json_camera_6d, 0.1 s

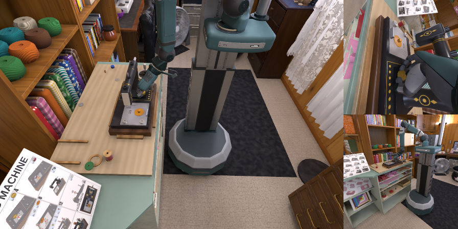R -144 -104 957, -28 45 85, -66 56 -51, 9, tips 15 30 108, 21 63 108, 6 45 69. Base. Camera 1606, 2 -66 -75
{"arm": {"position": [-0.144, -0.104, 0.957], "rotation": [0.700, 0.701, -0.137, -0.657, 0.557, -0.508], "gripper": 0.009, "thumb": [0.015, 0.030, 0.108], "index": [0.021, 0.063, 0.108], "middle": [0.006, 0.045, 0.069]}, "base": [0.000, 0.000, 0.000]}

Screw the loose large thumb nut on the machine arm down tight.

{"arm": {"position": [-0.151, -0.106, 0.959], "rotation": [0.693, 0.708, -0.135, -0.661, 0.549, -0.511], "gripper": 0.014, "thumb": [0.019, 0.026, 0.106], "index": [0.017, 0.069, 0.108], "middle": [0.007, 0.045, 0.069]}, "base": [0.000, 0.000, -0.001]}
